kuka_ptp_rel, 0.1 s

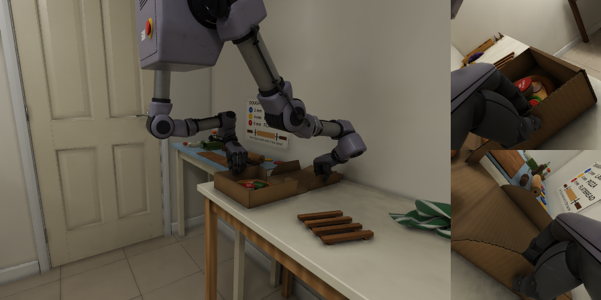R joints 32 -5 50 46 -71 -103, 584 -74 37, 26 19 -95, 0 98 20, 3, tips 15 34 125, 21 52 125, 5 52 126, -12 56 122, -31 60 110. L joints -12 1 110 53 -102 -82, 274 119 54, -11 -24 -97, 6 97 -25, 0, tips 23 -43 123, 21 -54 125, 5 -52 126, -11 -50 121, -29 -49 110. Torso joints 571. Base. Camera -250 -736 370, 48 85 -22, 87 -49 2

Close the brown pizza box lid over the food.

R: PTP_REL {A1 0.03, A2 -0.02, A3 -0.06, A4 0.00, A5 0.03, A6 -0.01}
R: GRIP(0.0)
R: SET_thumb({thumb_x 3.0, thumb_y 15.1, thumb_z -9.9})
R: SET_index({index_x -0.1, index_y -8.2, index_z -5.0})
R: SET_middle({middle_x 0.0, middle_y -4.9, middle_z -3.1})
R: SET_ring({ring_x -0.1, ring_y 0.1, ring_z -1.0})
R: SET_little({little_x 0.0, little_y -1.1, little_z 0.0})
L: PTP_REL {A1 0.01, A2 0.05, A3 0.00, A4 0.04, A5 0.01, A6 0.02}
